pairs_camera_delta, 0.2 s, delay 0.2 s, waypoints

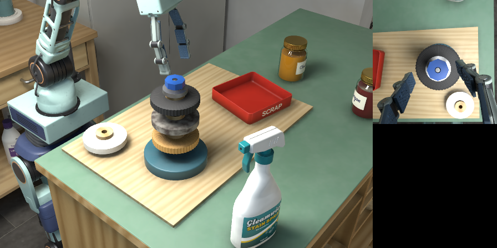R -27 -152 1095, 21 85 48, -48 51 -71, 80. Base. Camera 842, 0 -80 -59

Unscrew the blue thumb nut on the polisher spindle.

position x=+0 y=+13 z=+7 rotation rx=+0.5 ry=-0.2 rz=+1.1 grip=-20 | base forward=+0 left=+0 turn_left=+0.0
